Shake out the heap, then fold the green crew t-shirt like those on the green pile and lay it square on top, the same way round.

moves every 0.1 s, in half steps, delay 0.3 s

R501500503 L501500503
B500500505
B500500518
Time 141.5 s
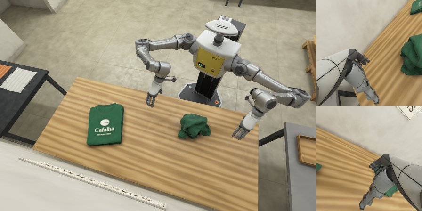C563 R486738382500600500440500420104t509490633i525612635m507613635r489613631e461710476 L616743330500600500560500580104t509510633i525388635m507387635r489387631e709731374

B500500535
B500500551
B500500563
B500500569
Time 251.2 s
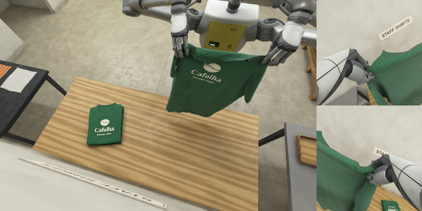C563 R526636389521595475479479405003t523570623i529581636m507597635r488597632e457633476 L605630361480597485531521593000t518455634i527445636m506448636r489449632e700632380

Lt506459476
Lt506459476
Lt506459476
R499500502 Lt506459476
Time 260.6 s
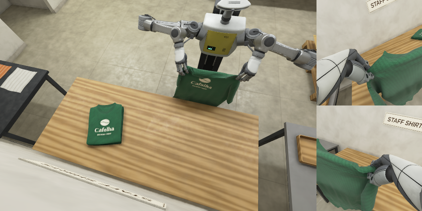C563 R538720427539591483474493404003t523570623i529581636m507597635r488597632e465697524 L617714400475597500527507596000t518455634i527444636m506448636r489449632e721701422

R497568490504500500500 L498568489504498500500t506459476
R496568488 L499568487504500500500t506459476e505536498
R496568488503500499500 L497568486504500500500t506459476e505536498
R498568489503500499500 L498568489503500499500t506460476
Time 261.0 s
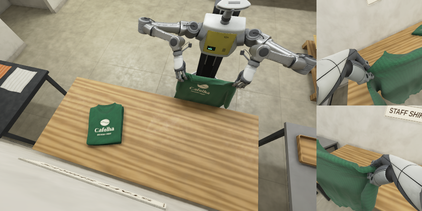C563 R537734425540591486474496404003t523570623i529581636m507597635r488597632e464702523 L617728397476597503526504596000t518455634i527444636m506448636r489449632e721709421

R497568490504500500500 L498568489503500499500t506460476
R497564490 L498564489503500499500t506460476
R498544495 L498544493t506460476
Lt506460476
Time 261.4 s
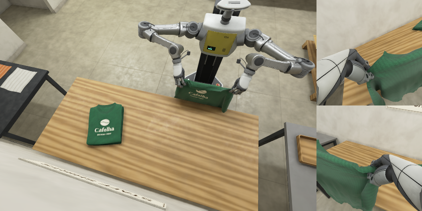C563 R537748422541591488474499404003t523570623i529581636m507597635r488597632e463710520 L616742394477597505527501596000t518455634i527444636m506448636r489449632e722717420

Lt506460476
R501498503 Lt506460476
L502500501t506460476
Lt506460476
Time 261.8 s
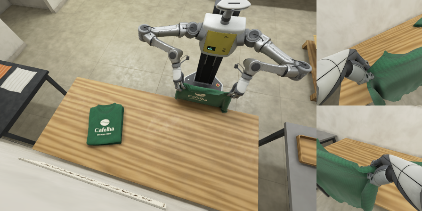C563 R536754421541591488474499403003t523570623i529581636m507597635r488597632e463713519 L615747393477597506527500596000t518455634i527444636m506448636r489449632e721720420

Lt506460476
L500500500t506460476
Lt506460476
Lt506460476
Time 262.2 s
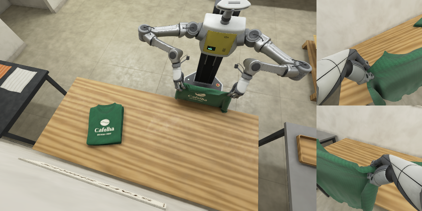C563 R536754421541591488474499404003t523570623i529581636m507597635r488597632e463713519 L615747393477597506527500596000t518455634i527444636m506448636r489449632e721720420

Lt506460476
Lt506460476
Lt506460476
Lt506460476
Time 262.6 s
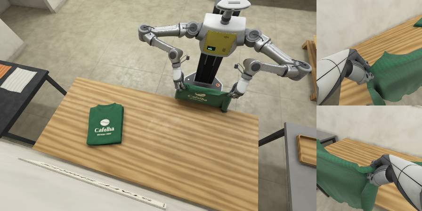C563 R536753421541591488474499404003t523570623i529581636m507597635r488597632e463713519 L615747392477597506527500596000t518455634i527444636m506448636r489449632e721721420

Lt506460476
Lt506460476
Lt506460476
Lt506460476
Lt506460476
Lt506460476
Lt506460476
Lt506460476
R498510489502500501500 L497512486t506460476
R492524471501500503500 L492528465501500498500t506460476
R489536457501500503500 L487542450t506460476
R487538454500502504500 L484544447t506460476
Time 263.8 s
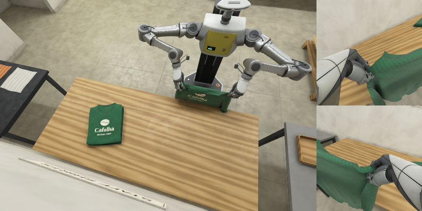C563 R536754420540591489474500404003t523570623i529581636m507597635r488597632e463713518 L615748392477597506527500596000t518455634i527444636m506448636r489449632e721721420

R489536455500502504500 L486542447498500499500t506460476
R489534455500500504500 L486542447t506460476
R489536455500500504500e508522462 L486544447499498497500t506460476
R489536455 L486544447499498497500t506460476
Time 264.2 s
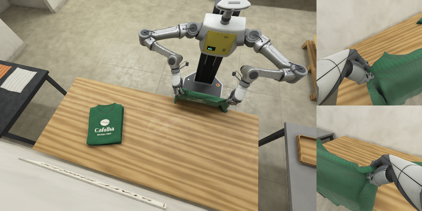C563 R534761411538592490473500404003t523570623i529581636m507597635r488597632e464720510 L612756381478597507527499596000t518455634i527444636m506448636r489449632e717727417

R486530452501502503500 L485536445499500497500t506460476
R484522447503500503500 L485528439501500498500t506460476e465506485
R484514442505500504500 L482522435503500499500t506460476
R484514440505500504500 L482522435503498499500t506460476
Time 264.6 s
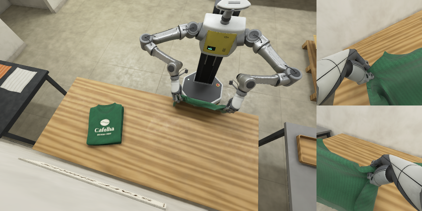C563 R531769401536593491473501404003t523570623i529581636m507597635r488597632e466724503 L609765369480598507527499596000t518455634i527444636m506448636r489449632e711732415

R484514440505502504500 L482522435501500496500t506460476
R484512440503500503500 L482520435501500496500t506460476
R484512440503500503500e526502450 L482520435503500497500t506460476
R484514440505500504500e528502451 L482520435t506460476
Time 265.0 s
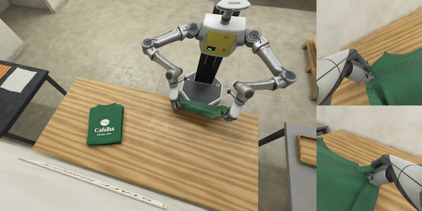C563 R528772389534594495473505404003t523570623i529581636m507597635r488597632e470726493 L605770356483598510527495596000t518455634i527444636m506448636r489449632e703733412

R484514440506502502500e530504449 L482520435503498499500t506460476
R484516442504502501500e530504449 L484524436503498497500t506460476
R488508459501500503500e523500464 L488514453t506460476
R494504483 L495506479t506460476
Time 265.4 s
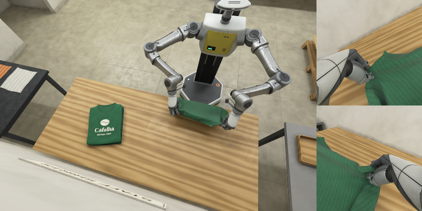C563 R524775376533594499473509404003t523570623i529581636m507597635r488597632e476727483 L602774343485598513527492596000t518454634i527444636m506448636r489449632e692733409

Lt506460476
Lt506460476
Lt506460476
Lt506460476
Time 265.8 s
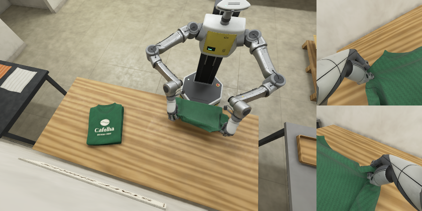C563 R523776371532595500474509404003t523570623i529581636m507597635r488597632e479727478 L600776336485598514526491596000t518454634i527444636m506448636r489449632e686733407

Lt506460476
Lt506460476 B502500500
Lt506460476 B507500500
R500500500 Lt506460476 B514500500
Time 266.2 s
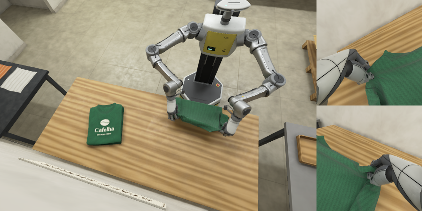C563 R523776370532595500473509404003t523570623i529581636m507597635r488597632e478727478 L600776336485598513526491596000t518454634i527444636m506448636r489449632e686734407

Lt506460476 B522500500
Lt506460476 B529500499
Lt506460476 B535500499
Lt506460476 B540500499
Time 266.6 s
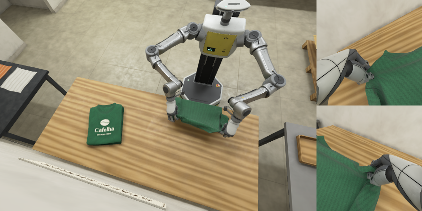C563 R521776366532595500473509404003t523570623i529581636m507597635r488597632e477727473 L599776332485598513526491596000t518454634i527444636m506448636r489449632e685734402

Lt506460476 B544500500
Lt506460476 B548500500
Lt506460476 B551500499
Lt506460476 B553500499
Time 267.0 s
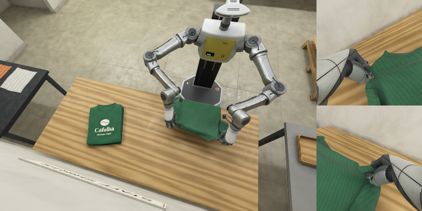C563 R516776351532595500473509404003t523570623i529581636m507597635r488597632e473727458 L594776316485598513526491596000t518454634i527444636m506448636r489449632e680734387

Lt506460476 B553500499
Lt506460476 B552500499
Lt506460476 B551500499
Lt506460476 B548500500
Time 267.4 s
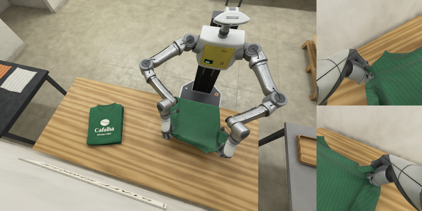C563 R510776330532595500473509404003t523570623i529581636m507597635r488597632e467727438 L588776295485598513527491596000t518454634i527444636m506448636r489449632e674734366

Lt506460476 B545500500
Lt506460476 B540500499
Lt506460476 B535500499
Lt506460476 B528500500
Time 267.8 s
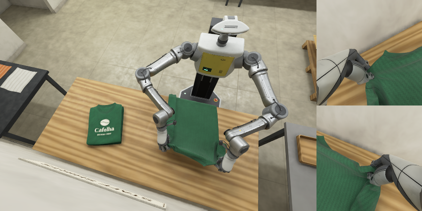C563 R505776311532595500473509404003t523570623i529581636m507597635r488597632e461727419 L582776276485598513527491596000t518454634i527444636m506448636r489449632e669734347

Lt506460476 B521500500
Lt506460476 B514500500
Lt506460476 B507500500
Lt506460476
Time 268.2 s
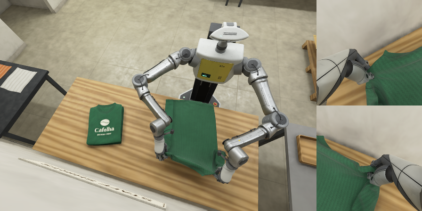C563 R501776299532595500473509404003t523570623i529581636m507597635r488597632e458727408 L578776264485598514527491596000t518454634i527444636m506448636r489449632e665733335

Lt506460476
Lt506460476
Lt506460476
Lt506460476
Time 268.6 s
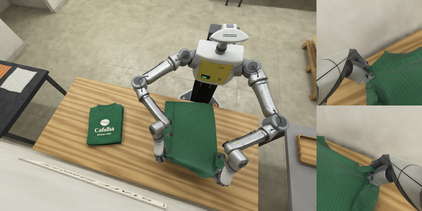C563 R501776298532595500473509404003t523570623i529581636m507597635r488597632e457727406 L578776263485598513527491596000t518454634i527444636m506448636r489449632e665733333

Lt506460476
Lt506460476
Lt506460476
Lt506460476
Lt506460476
Lt506460476
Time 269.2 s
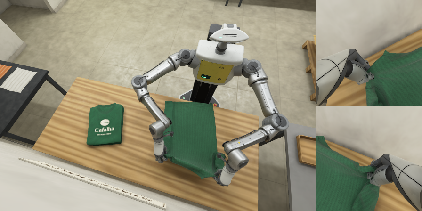C563 R501776298532595500473509404003t523570623i529581636m507597635r488597632e457727406 L578776263485598513527491596000t518454634i527444636m506448636r489449632e664734333

Lt506460476
R501504496 L501502498500498500500t506460476
R501512485496496500500 L499512487500496500500t506460476
R501520475493492502500 L498520478500492500500t506460476
R501524470490490503500 L496524473498492499500t506460476
R501524468490490503500 L496524473498492499500t506460476
R501524470490490503500 L498524471498490499500t506460476
R502522473492492503500 L499524476500490500500t506460476
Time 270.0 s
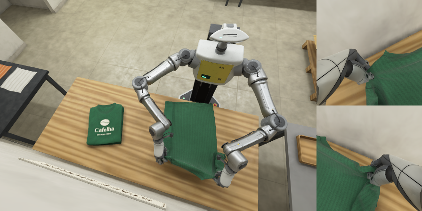C563 R501779294532595498476506403003t523570623i529581636m507597635r488597632e459730403 L577779260485598513523491597000t518454634i527444636m506448636r489449632e661735333

R502522479497494503500 L499524480t506460476
R501520485499496504500 L499524487502496501500t506460476
R500518489499498504500 L502524490503496499500t506460476
R502518490499496504500 L502524490503496499500t506460476
